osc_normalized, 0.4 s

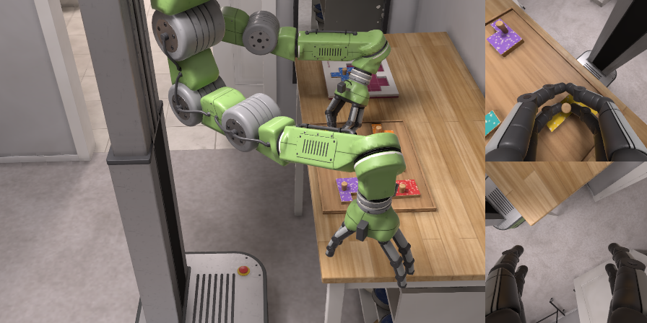R 426 -541 1068, 4 0 -100, 83 -56 3, 126, tips 18 -74 147, 18 74 147, -18 74 147, -18 -74 147. L 437 39 946, -39 -40 -83, -72 70 0, 0, tips 18 5 146, 18 -7 146, -18 -12 147, -18 13 147. Base. Camera 231 -1286 1923, -4 78 -63, 100 1 -4

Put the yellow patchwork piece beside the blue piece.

[0.000, 0.000, 0.000, 0.000, 0.000, 0.000, -1.00, 0.000, 0.000, 0.000, 0.000, 0.000, 0.000, 0.000, 0.000, 0.000, 0.000, 0.000, 0.000, 0.004, -0.003, 0.190, 0.000, 0.000, 0.000, 1.00, 0.000, 0.000, 0.000, 0.000, 0.000, 0.000, 0.000, 0.000, 0.000, 0.000, 0.000, 0.000, 0.000, 0.000, 0.000]
